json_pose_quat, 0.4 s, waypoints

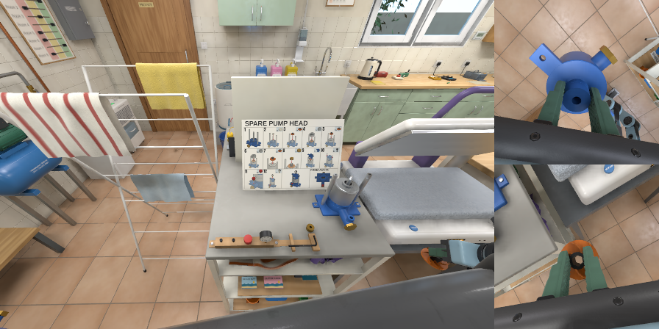R 217 -552 94, 43 -19 -88, -43 -90 -1, 19. L 205 551 91, 0 0 -100, 48 -88 0, 31. Base. Head -8 40. Camera 104 -13 567, 76 -11 -64, -15 -99 0
{"right": {"position": [0.217, -0.552, 0.094], "rotation": [0.049, 0.946, -0.214, 0.238], "gripper": 0.019}, "left": {"position": [0.205, 0.551, 0.091], "rotation": [0.000, -0.969, -0.246, -0.003], "gripper": 0.031}, "base": [0.000, 0.000, 0.000], "head": [-0.148, 0.699]}

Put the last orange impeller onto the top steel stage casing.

{"right": {"position": [0.217, -0.551, 0.094], "gripper": 0.000}, "left": {"position": [0.205, 0.551, 0.092], "gripper": 0.000}, "base": [-0.002, -0.008, 0.006]}
